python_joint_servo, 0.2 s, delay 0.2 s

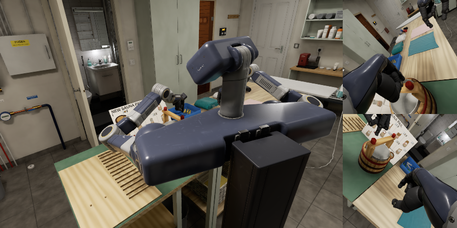R joints 70 93 -65 90 101 -79 -12, 500 -303 1193, 0 0 -100, 82 57 0, 19, tips 15 23 125, 15 71 126, 7 43 75, -10 40 66, -21 39 60. L joints 21 81 -63 88 68 -64 17, 551 -58 1176, 13 -25 -96, -66 70 -27, 0, tips 21 -44 80, 17 -48 124, 6 -44 75, -10 -40 66, -23 -39 60. Torso joints 646. Base. Camera -361 297 1645, 85 -27 -45, -32 -95 -4
right.servo_j([1.218, 1.625, -1.128, 1.573, 1.763, -1.377, -0.204])
right.gripper.move(0.019)
right.move_thumb(0.015, 0.023, 0.125)
right.move_index(0.015, 0.071, 0.126)
right.move_middle(0.007, 0.043, 0.075)
right.move_ring(-0.010, 0.040, 0.066)
right.move_little(-0.021, 0.039, 0.060)
left.servo_j([0.360, 1.408, -1.105, 1.532, 1.195, -1.113, 0.294])
left.gripper.move(0.000)
left.move_thumb(0.021, -0.044, 0.080)
left.move_index(0.017, -0.048, 0.124)
left.move_middle(0.006, -0.044, 0.075)
left.move_ring(-0.010, -0.040, 0.066)
left.move_little(-0.023, -0.039, 0.060)
torso.move(0.646)
base.move(0.000, 0.000, 0.000)

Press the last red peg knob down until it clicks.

right.move_middle(0.006, 0.043, 0.074)
right.move_ring(-0.010, 0.041, 0.065)
right.move_little(-0.022, 0.039, 0.059)
left.servo_j([0.362, 1.399, -1.109, 1.534, 1.190, -1.108, 0.292])
left.move_thumb(0.021, -0.045, 0.080)
left.move_middle(0.006, -0.043, 0.075)
left.move_little(-0.022, -0.039, 0.060)
